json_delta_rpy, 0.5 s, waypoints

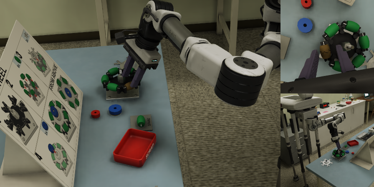R 672 -41 72, 41 -3 -91, 49 -84 25, 38. Base. Camera 644 1114 810, 0 -82 -57, -100 4 -6

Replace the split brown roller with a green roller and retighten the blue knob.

{"arm": {"position": {"x": 0.3, "y": 0.5, "z": -19.9}, "rotation": {"roll": 0.1, "pitch": 0.0, "yaw": 0.0}, "grip": 0.00}, "base": {"forward": -0.2, "left": 0.0, "turn_left": 0.0}}
